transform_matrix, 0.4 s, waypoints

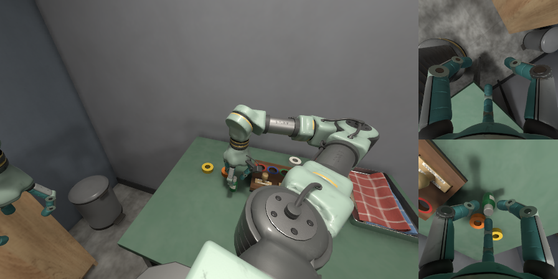R 194 -494 73, 0 0 -100, 85 53 0, 37, tips 0 -27 146, 23 13 147, -23 13 146. L 532 -41 183, 16 13 -98, 98 6 17, 67, tips 0 41 146, 36 -21 147, -36 -21 146. Base. Head -60 34. Camera 68 -80 535, 41 -71 -57, -87 -50 0
right matrix: -0.532 0.847 0.001 0.194 0.847 0.532 -0.003 -0.494 -0.003 -0.001 -1.000 0.073; gripper: 0.037; thumb: 0.000 -0.027 0.146; index: 0.023 0.013 0.147; middle: -0.023 0.013 0.146
left matrix: -0.081 0.984 0.156 0.532 0.989 0.060 0.133 -0.041 0.121 0.165 -0.979 0.183; gripper: 0.067; thumb: 0.000 0.041 0.146; index: 0.036 -0.021 0.147; middle: -0.036 -0.021 0.146
base: 0.000 0.000 0.000
head: -1.052 0.601

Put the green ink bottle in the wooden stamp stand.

right matrix: -0.531 0.847 0.001 0.193 0.847 0.531 -0.003 -0.494 -0.003 0.000 -1.000 0.069; index: 0.023 0.013 0.146; middle: -0.022 0.012 0.146
left matrix: -0.081 0.984 0.156 0.533 0.989 0.061 0.132 -0.041 0.121 0.165 -0.979 0.183; thumb: 0.000 0.042 0.146
base: -0.001 0.000 0.000
